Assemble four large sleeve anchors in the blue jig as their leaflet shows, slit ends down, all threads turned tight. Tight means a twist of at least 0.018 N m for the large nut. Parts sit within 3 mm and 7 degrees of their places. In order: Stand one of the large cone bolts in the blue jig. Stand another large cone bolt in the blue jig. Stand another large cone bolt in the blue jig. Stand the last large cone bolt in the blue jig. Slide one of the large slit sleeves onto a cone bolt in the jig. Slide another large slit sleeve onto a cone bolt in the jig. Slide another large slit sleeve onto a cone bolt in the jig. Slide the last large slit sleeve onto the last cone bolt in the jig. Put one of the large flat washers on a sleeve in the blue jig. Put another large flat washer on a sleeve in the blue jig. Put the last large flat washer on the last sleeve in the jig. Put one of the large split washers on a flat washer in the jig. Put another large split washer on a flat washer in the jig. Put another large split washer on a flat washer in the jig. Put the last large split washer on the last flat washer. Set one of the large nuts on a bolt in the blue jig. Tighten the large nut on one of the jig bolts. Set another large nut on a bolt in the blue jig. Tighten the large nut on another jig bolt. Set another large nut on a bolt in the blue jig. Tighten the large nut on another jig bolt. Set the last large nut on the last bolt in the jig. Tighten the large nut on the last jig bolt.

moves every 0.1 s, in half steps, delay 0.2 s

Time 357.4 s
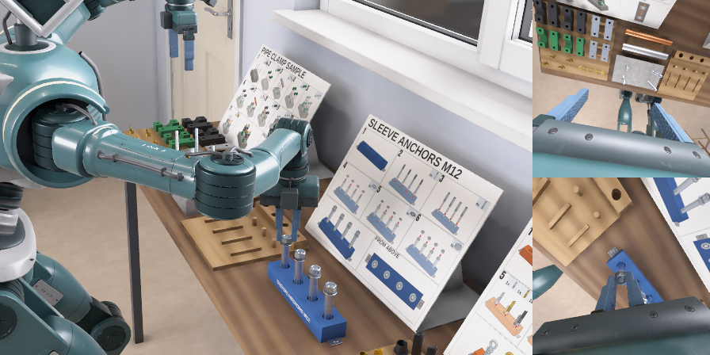C525 R520676553501600500600499499018e494615482 L457621664501600500541500409110e395592696

R500506500500500500500
hold
hold
R500490500
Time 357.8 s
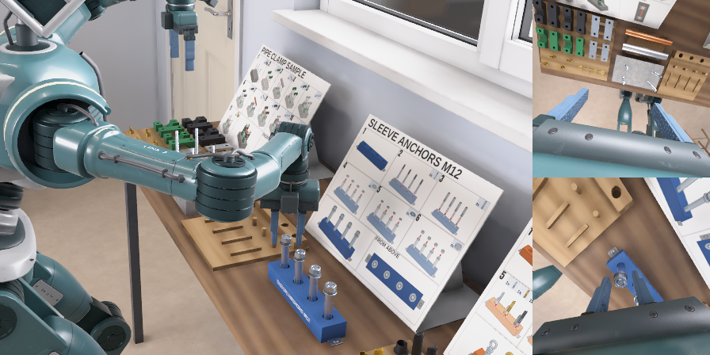C525 R520678553500600500600500499040e494615482 L457621664500600500541500409110e395592696

R500478500
R500456500
R500440500
R500428502
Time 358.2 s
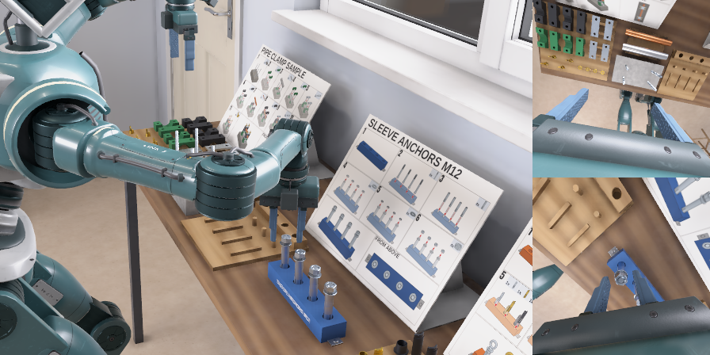C525 R520675553500600500600500499040e494614481 L457621664500600500541500409110e395592696

R498430502
R500448502
R500468500
R500486500
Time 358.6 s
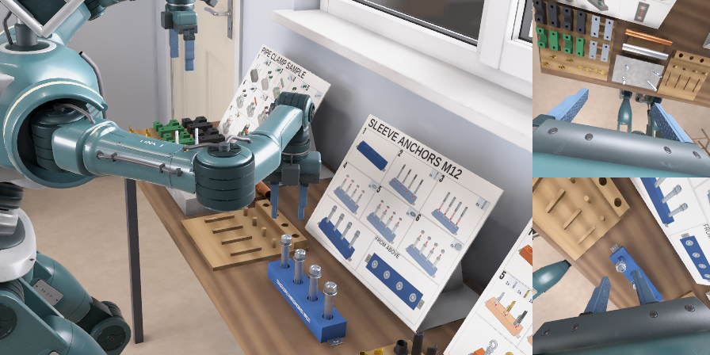C525 R520661553500600500600500499040e494609481 L457621664500600500541500409110e395592696

hold
hold
hold
hold
